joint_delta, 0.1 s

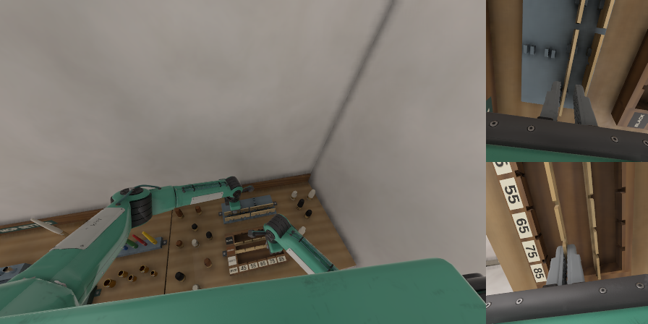R joints -5 20 -33 110 16 -93 -58, 354 -152 70, 0 4 -100, 100 9 0, 3. L joints 57 9 -99 68 63 -66 -18, 552 -11 65, 0 0 -100, -100 -9 0, 19. Torso joints 891. Base. Head -6 47. Camera 134 -9 881, 68 -8 -73, -11 -99 0

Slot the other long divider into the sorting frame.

R497502504489511515494497 L487486499470495514489500 B500500500
